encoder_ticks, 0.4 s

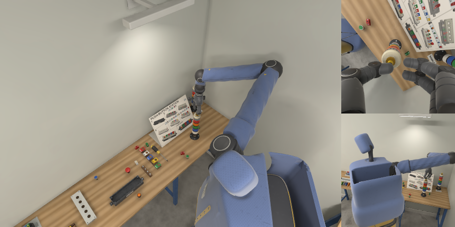R joints 59 121 -79 117 -69 7 161, 249 -820 1126, 1 0 -100, 29 -96 0, 19, tips 0 -21 158, 15 20 160, -15 20 160. Torso joints 889. Base. Camera 220 346 2386, 14 -65 -75, -98 -19 -1
2724,3426,1152,3375,1263,2122,3884,19,0,-21,158,15,20,160,-15,20,160,889,0,0,2048

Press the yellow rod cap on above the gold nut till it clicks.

2727,3417,1126,3368,1283,2108,3882,18,0,-21,159,15,20,160,-15,20,160,888,0,0,2048
